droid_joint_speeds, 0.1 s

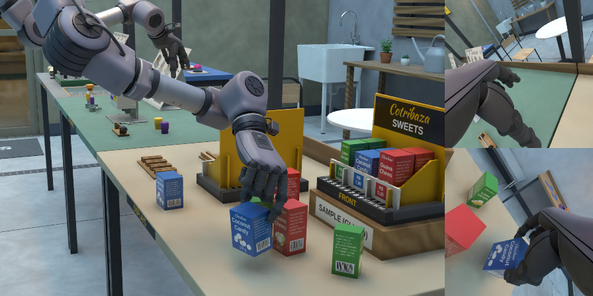R joints -7 41 69 4 -83 90, 242 -693 106, -30 1 -95, -17 -98 4, 35, tips 14 11 125, 23 78 126, 5 44 68, -11 41 59, -27 37 54. L joints 32 -13 74 147 64 -139, 687 98 252, 23 -4 -97, -83 -54 -17, 96, tips 15 12 123, 26 -105 124, 5 -106 125, -16 -106 122, -40 -102 103. Torso joints 652. Base. Camera -436 -1341 460, 65 72 -25, 74 -67 1

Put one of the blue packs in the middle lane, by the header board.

[-0.61, 0.21, 1.23, 0.13, -0.53, 0.18, 0.79, 0.000, 0.000, 0.000, 0.000, 0.000, 0.000, 0.000, 0.000, 0.000, 0.000, 0.006, -0.011, 0.000, 0.006, -0.010, 0.01, 0.00, -0.01, 0.00, 0.00, 0.00, 0.00, 0.000, 0.000, 0.000, 0.000, 0.000, 0.000, 0.000, 0.000, 0.000, 0.000, 0.000, 0.000, 0.000, 0.000, 0.000, 0.000, 0.000, 0.000, 0.00]
